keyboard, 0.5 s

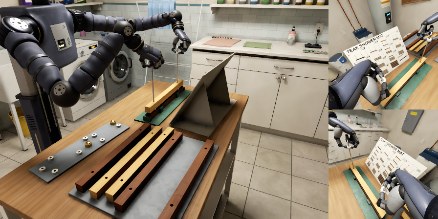R -55 309 998, -2 92 39, 100 0 7, 6, tips 18 31 107, 18 61 108, 6 44 65, -10 42 58, -21 41 53. L 68 310 1244, -29 92 -27, -69 -1 72, 6, tips 18 -31 107, 18 -61 109, 6 -45 63, -10 -43 56, -22 -42 51. Base. Camera 550, -1 46 89, 100 1 0

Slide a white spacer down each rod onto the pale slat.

R> f83 x6 L> f83 x6
